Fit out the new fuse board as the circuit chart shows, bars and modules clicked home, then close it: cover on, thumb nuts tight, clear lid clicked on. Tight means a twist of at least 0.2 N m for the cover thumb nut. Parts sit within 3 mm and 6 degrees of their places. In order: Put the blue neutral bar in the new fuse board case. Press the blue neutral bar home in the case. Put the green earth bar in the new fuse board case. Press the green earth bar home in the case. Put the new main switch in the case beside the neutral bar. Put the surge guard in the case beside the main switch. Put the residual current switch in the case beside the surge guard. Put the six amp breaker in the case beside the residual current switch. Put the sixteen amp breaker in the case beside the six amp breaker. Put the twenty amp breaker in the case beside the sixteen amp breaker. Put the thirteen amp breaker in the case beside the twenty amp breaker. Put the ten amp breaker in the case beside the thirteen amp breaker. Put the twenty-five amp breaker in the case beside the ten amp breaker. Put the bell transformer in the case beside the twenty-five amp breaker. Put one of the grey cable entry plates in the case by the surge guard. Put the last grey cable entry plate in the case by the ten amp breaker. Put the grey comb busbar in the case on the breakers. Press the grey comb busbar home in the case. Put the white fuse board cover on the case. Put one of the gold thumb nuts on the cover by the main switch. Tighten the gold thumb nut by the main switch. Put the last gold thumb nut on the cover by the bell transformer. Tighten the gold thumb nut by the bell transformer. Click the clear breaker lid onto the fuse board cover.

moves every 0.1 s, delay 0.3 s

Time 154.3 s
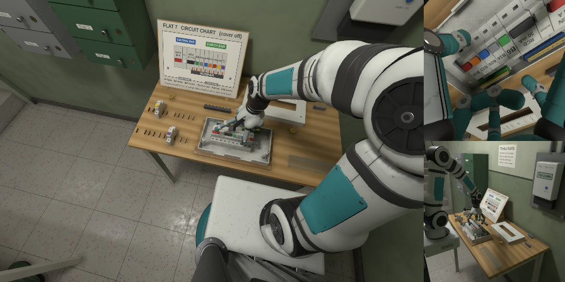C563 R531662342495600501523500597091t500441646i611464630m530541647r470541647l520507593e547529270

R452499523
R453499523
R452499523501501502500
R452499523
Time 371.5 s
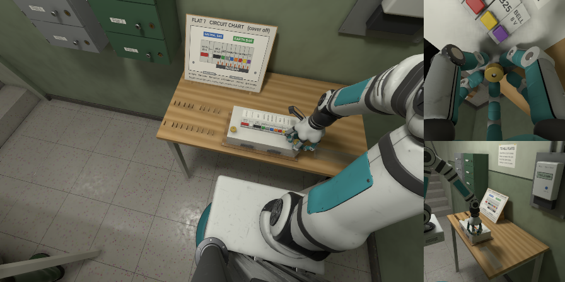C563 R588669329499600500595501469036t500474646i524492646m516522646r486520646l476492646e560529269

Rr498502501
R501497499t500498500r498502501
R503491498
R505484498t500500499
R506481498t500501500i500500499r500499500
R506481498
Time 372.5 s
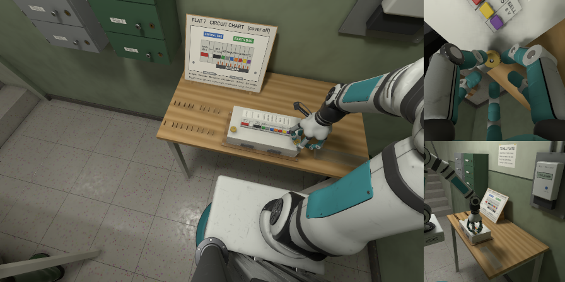C563 R590661329499600500595501469041t500472647i527491646m517523647r483523647l474491646e557528263

hold
hold
Rt500479500i512496500m507510500r494510500l488496500
Ri519494503r494510499l480494504
Ri521493504m507510499r493510499l479493504
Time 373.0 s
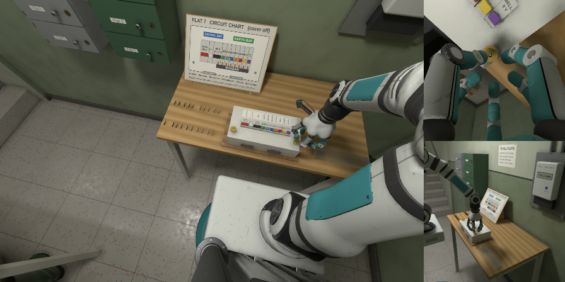C563 R591659328499600500595501469040t500472647i527491647m517523647r483523647l474491646e556528262

Ri521493502m508511499r492511499l479493502
Ri522493500r493509500l478493500
Ri522493499m504506500l478493499
Ri522493497l478493497
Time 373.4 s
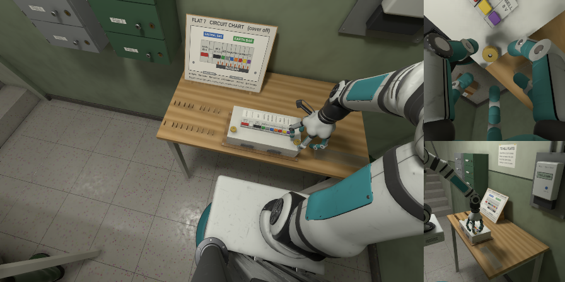C563 R591659328499600500595501469067t500452647i543486650m523531647r478531646l458486650e556528262

Ri522493495l478493495
Ri521493493l479493493
Ri521493492l479493492
Ri521493490l479493490
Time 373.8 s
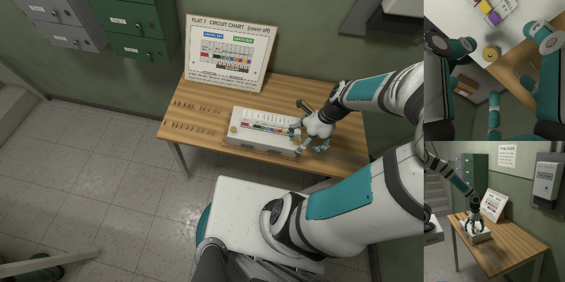C563 R591659328499600500595501469081t500451647i568478650m529539646r471540646l433478649e556528262

Ri520494489l481494490
R502499499500499500500i516495490l485495491
R508498498500493500500i512496491l489496492
R516498497500486500500l492497494
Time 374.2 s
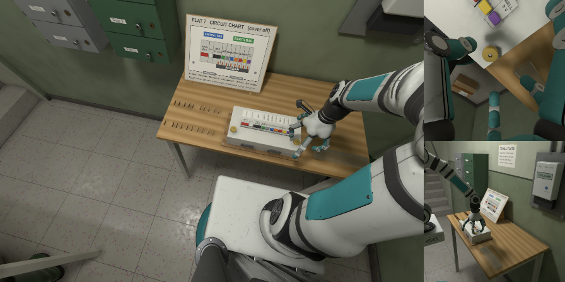C563 R591659328499600500595501469082t500451647i594469641m529539646r471540646l407470641e556528262

R525501495500478500500
R532504493500473500500
R536506493500469499500i501500499l498500499
R538507492500467499500
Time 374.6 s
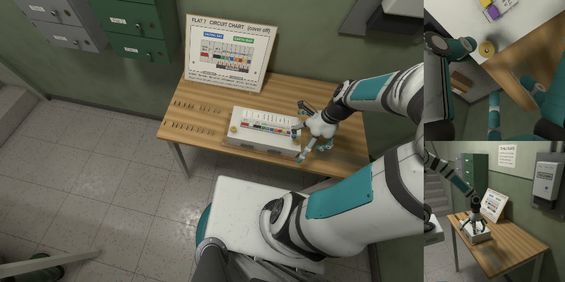C563 R594658328499600500598501479082t500451647i610464630m529539646r471540646l392464631e557528262

R539507492500466499500
R539507492500465500500
R539507492500465500500
R539507492500466499500
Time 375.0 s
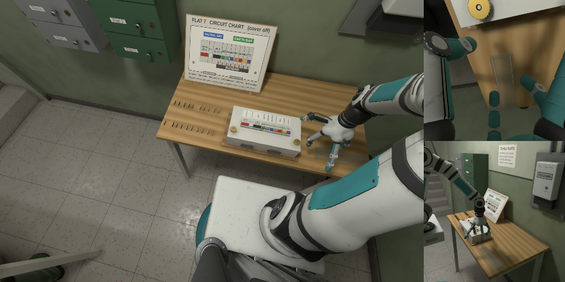C563 R609661325499600500597501525082t500451647i610464630m529539646r471540646l388464629e563529267

R539507492501466499500
R538507492501467499500
R532506493500471499500
R525504495500477499500
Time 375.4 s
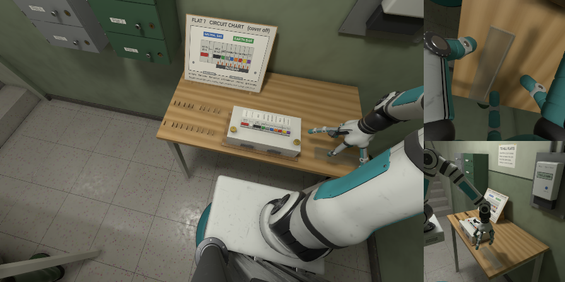C563 R626664321499600500571501570082t500451647i610464630m529539646r471540646l388464629e572532271

R517503497500484499500
R510502497500490499500
R505500498
R501500498500499500500
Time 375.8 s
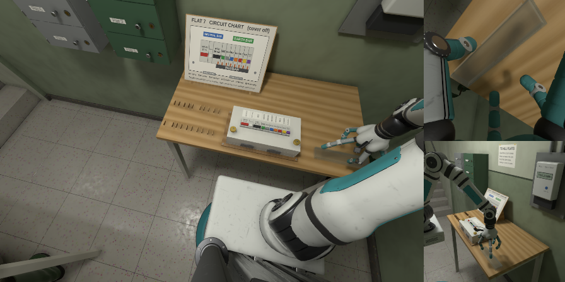C563 R641667319499600500535500594082t500451647i610464630m529539646r471540646l388464629e581536274

hold
hold
hold
hold
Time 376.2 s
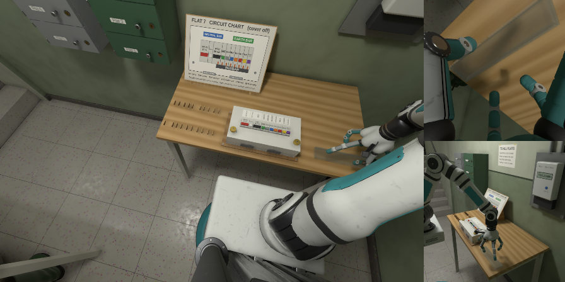C563 R644668318500600500526500597082t500451647i610464630m529539646r471540646l388464629e583536274

R499499500
R498499500
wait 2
R500499499
hold
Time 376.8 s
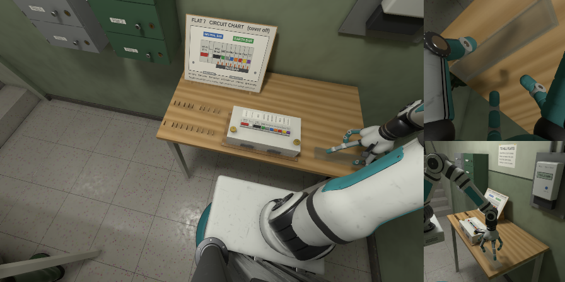C563 R643668318500600500526500597082t500451647i610464630m529539646r471540646l388464629e583536274

R499502499
R498508500
R498514501
R498518500
R498519500
R499520500
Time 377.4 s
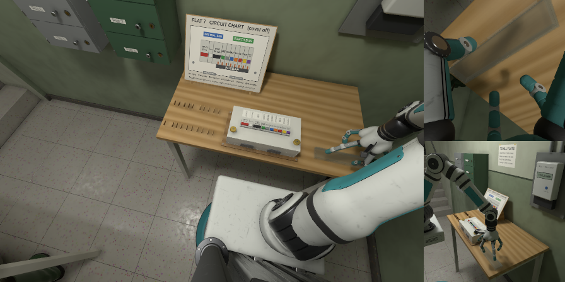C563 R643670318500600500526500597082t500451647i610464630m529539646r471540646l388464629e584537275

R500520499
R500519499
R499517499
R499512499
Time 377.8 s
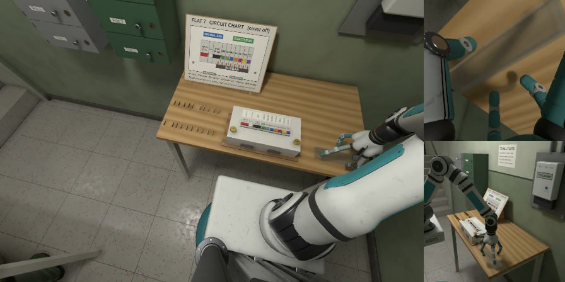C563 R643678319499600500526500597082t500451647i610464630m529539646r471540646l388464629e588540278

R499507499
hold
hold
hold
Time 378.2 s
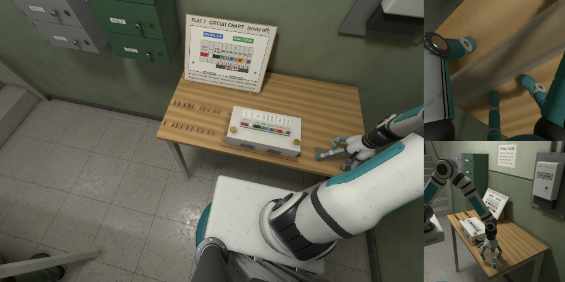C563 R642686319499600500526500597082t500451647i610464630m529539646r471540646l388464629e592543281

Rt500514500m492489501r508489501
hold
Rm493490500r508490500
hold
Rt500503500m498497499r502496499
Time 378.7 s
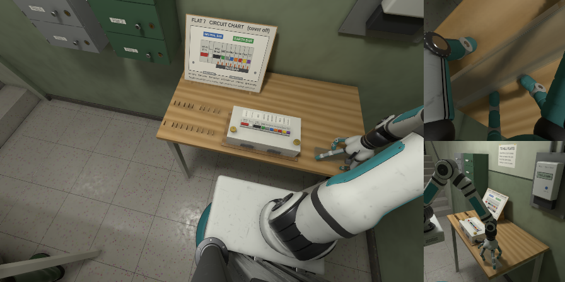C563 R642687319500600500526500597078t500454647i610464630m528538647r472538647l388464629e592544281

Rt500504499m497495498r503495498
Rt500506499m496494498r504493498
Rt500507498m495493498r505492498
Rt500508497m494492497r505491497
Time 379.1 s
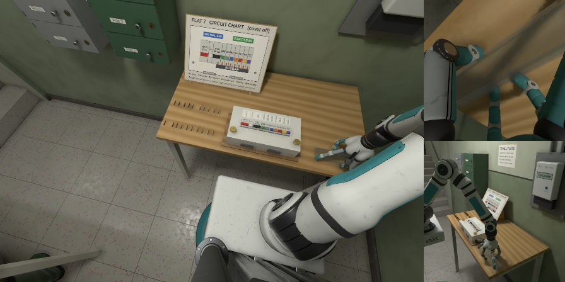C563 R642687319500600500526500597057t500464647i610464630m522530647r479530647l388464629e592544281

Rt500509496m494492497r505491497
hold
hold
R500488499
R500476499
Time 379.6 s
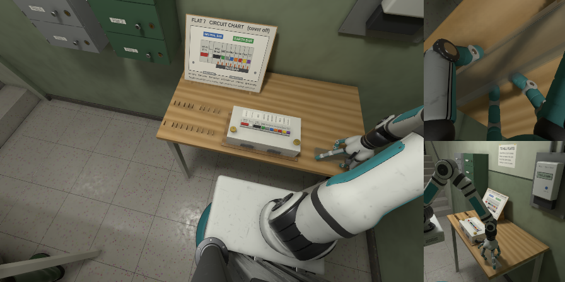C563 R642687319500600500526500597054t500464647i610464630m520528647r479528647l388464629e592544281

R499465500
R495459501
R485458505
R472463509499500500500
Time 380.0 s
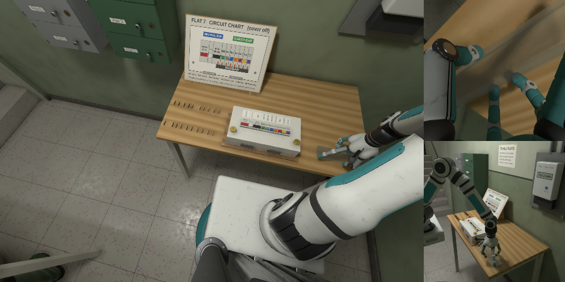C563 R642680318500600500526500597054t500464647i610464630m520528647r479528647l388464629e589541279

R461475513
R455486516499500501500
R452492517499500501500
R452493517499499501500
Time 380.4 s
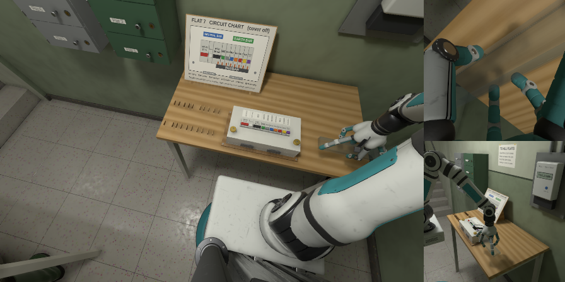C563 R634663322500600500526500597054t500464647i610464630m520528647r479528647l388464629e577534273

R452492517499499501500
R452492517499500501500
R452493517
R452493518499500501500
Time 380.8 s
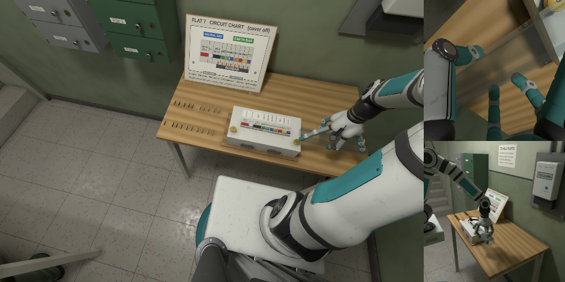C563 R613660330500600498525502597054t500464647i610464630m520528647r479528647l388464629e567531271

R452493517
R452492517
R452492517499500502500
R453493518
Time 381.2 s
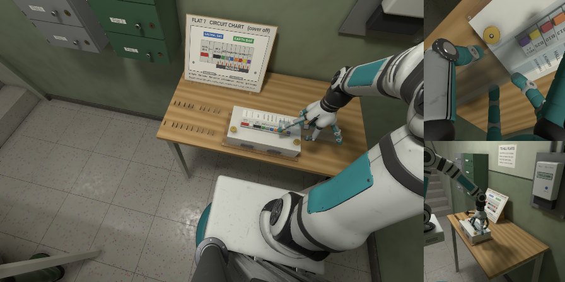C563 R592657338500600496525504597054t500464647i610464630m520528647r479528647l388464629e560529269

R453496518
R455500516499500501500
R467510512
R481520508
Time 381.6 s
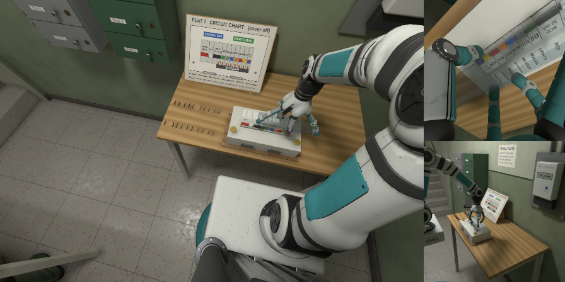C563 R571653346499600494525506597054t500464647i610464630m520528647r479528647l388464629e555529270

R493520503
R499514500
R501507498
hold
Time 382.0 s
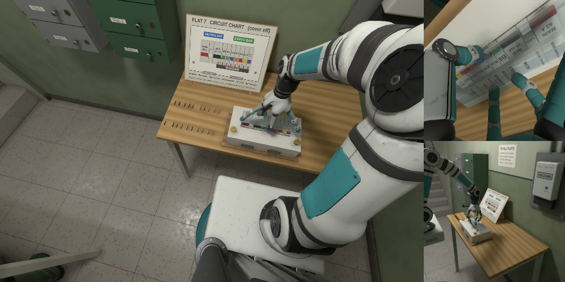C563 R559659350499600493525507596054t500464647i610464630m520528647r479528647l388464629e553531276

hold
hold
hold
hold
R502499499
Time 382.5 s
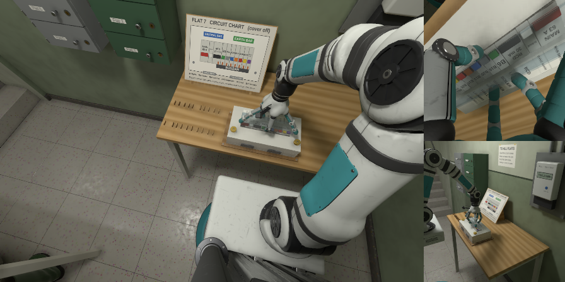C563 R559662350498600493525507597054t500464647i610464630m520528647r479528647l388464629e553531279

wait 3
R501503500
R501507502
R501508501
R501507500
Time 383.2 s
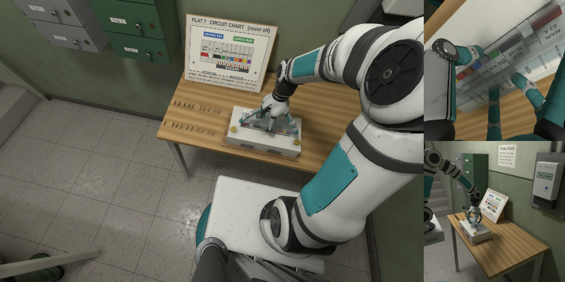C563 R559662351498600493525507597054t500464647i610464630m520528647r479528647l388464629e553531279

R501505499
R501503498
R501501496
R501500495
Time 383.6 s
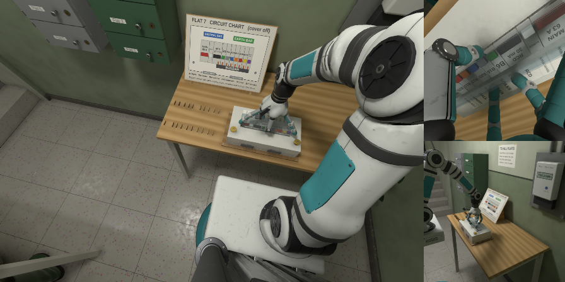C563 R559666351498600493525507597054t500464647i610464630m520528647r479528647l388464629e554533282

R500500495501500500500
R499500497503500500500
R499501497504500499500
R500501497505500499500
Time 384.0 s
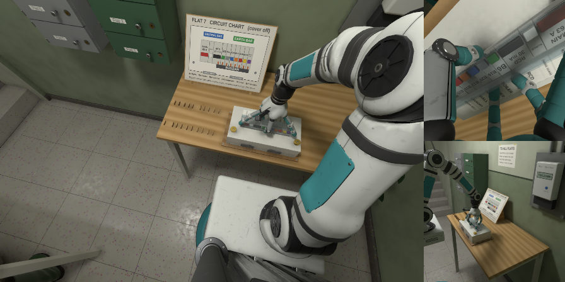C563 R559667350498600493525507597054t500464647i610464630m519528646r480528647l388464629e554533282

R501501498
R501502498
hold
hold
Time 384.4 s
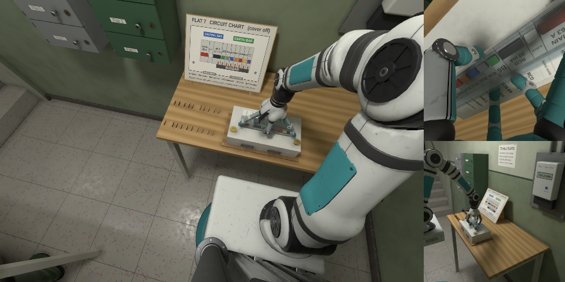C563 R559667350500600499525501597053t500464647i610464630m519528646r480528647l388464629e553532280

Rt500488500m507510500r492511500
Rt500479499
Rt500477498m507510499r493510499
Rt500491499m507509499r494508499
Rt500505501m503503500r498502500
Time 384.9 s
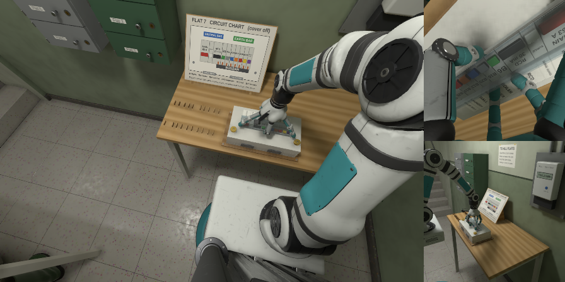C563 R559668350500600500525500597056t500463646i610464630m520529646r480529647l388464629e553532280

Rt500510502m501500501r500500501
Rt500508501m499498501r501498501
hold
Rm499499500r501499500
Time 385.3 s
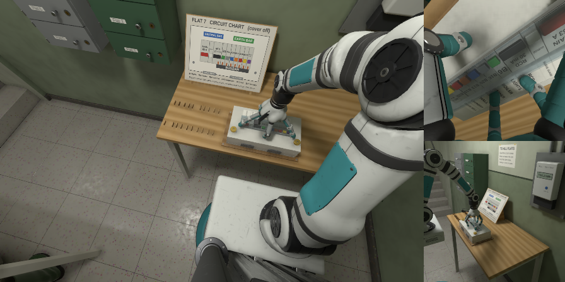C563 R559668350500600500525500597086t500445646i610464630m528540646r471540646l388464629e553532280

hold
hold
R501489499
R501476499500499500500
R501464498
